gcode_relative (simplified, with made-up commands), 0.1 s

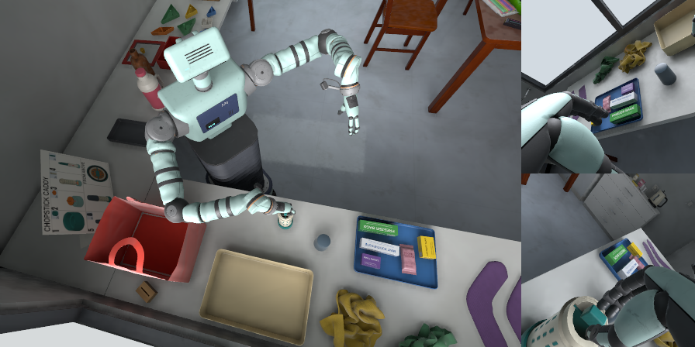R 549 -12 184, 1 3 -100, 64 77 3, 20, tips 13 25 105, 18 57 107, 3 58 106. L 467 343 392, 0 0 -100, -96 29 0, 81, tips 13 10 103, 18 -89 104, 3 -90 105. Base. Camera 766 -199 1183, -38 19 -91, 59 80 -7

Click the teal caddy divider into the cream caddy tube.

T1 G91 G1 X-0.6 Y0.0 Z0.3 A0.0 B0.0 C0.0 S17.7
T2 G91 G1 X-0.3 Y0.0 Z-0.3
